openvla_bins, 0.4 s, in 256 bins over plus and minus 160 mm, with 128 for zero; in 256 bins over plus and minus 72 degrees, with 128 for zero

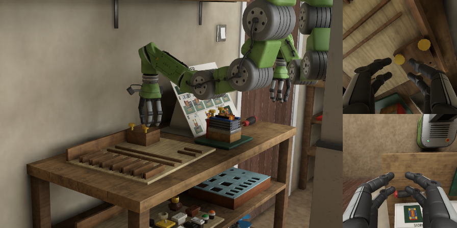R 480 -67 2136, -2 97 22, -59 17 -79, 22, tips 18 -19 147, 18 19 147, -18 19 147, -18 -19 146. L -81 29 1819, -2 97 22, -39 -21 90, 35, tips 19 26 146, 18 -26 146, -18 -26 146, -18 26 147. Base. Camera 536, 2 -97 -22

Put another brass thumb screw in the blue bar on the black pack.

128 128 128 128 128 128 46 128 128 128 128 128 128 128 128 128 128 128 128 128 138 130 128 128 128 72 128 128 128 128 128 128 128 128 128 128 128 128 128 128 128
